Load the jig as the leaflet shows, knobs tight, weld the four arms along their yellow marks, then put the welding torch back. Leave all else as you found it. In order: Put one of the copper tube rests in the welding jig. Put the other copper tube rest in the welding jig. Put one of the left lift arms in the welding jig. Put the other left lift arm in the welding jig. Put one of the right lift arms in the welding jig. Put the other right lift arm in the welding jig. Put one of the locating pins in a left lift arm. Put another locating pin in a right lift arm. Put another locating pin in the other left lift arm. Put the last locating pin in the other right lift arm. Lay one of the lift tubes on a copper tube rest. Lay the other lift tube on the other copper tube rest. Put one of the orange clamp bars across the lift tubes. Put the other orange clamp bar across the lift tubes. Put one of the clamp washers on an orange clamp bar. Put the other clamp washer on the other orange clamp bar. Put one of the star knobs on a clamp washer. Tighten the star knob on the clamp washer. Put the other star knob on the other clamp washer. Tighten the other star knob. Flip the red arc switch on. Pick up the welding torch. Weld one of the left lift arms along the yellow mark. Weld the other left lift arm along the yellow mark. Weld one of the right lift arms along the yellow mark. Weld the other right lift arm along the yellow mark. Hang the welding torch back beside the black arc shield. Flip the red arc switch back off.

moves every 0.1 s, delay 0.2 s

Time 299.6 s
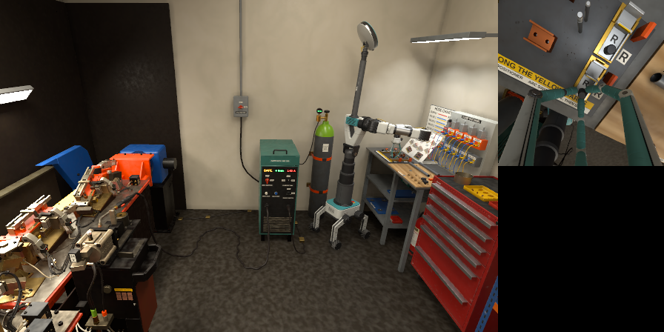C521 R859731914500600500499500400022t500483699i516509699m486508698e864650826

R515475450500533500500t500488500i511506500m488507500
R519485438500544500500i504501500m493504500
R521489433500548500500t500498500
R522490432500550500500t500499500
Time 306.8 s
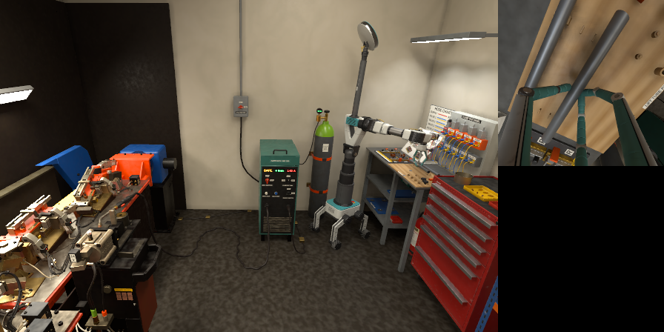C521 R882724849500600500400500500013t500471699i503503699m496504698e825642782

R490482565
R490491570
R489496572500501500500e547507543
R489497573
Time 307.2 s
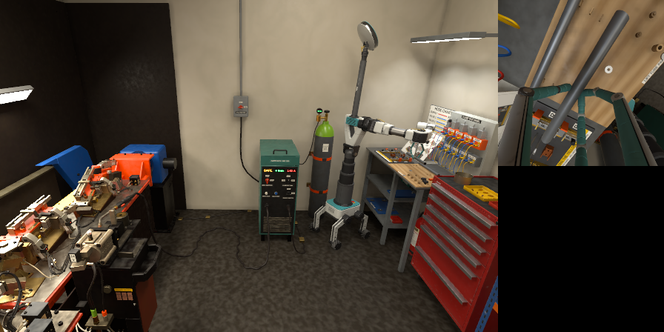C521 R879714867500600500400500500013t500471699i503503699m496504698e838644791

R489498573
R489498573
R489498573
R489498573
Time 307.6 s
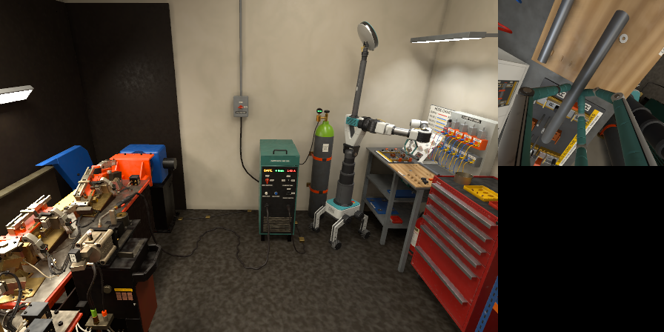C521 R877714890500600500400500501013t500471699i503503699m496504698e854646808

R489497573
R489498573
R489498573e524502567
R488500572
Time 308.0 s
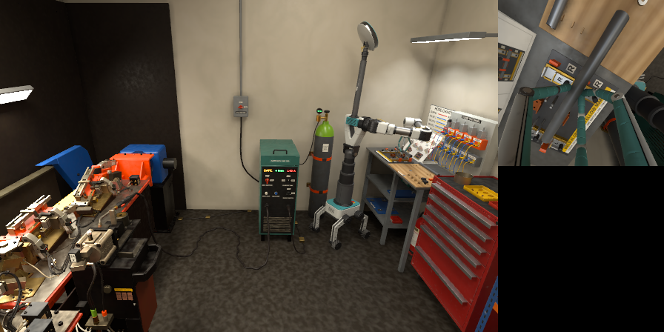C521 R874714910500600500400500501013t500471699i503503699m496504698e863648823

R489510567
R490520559
R493520540
hold
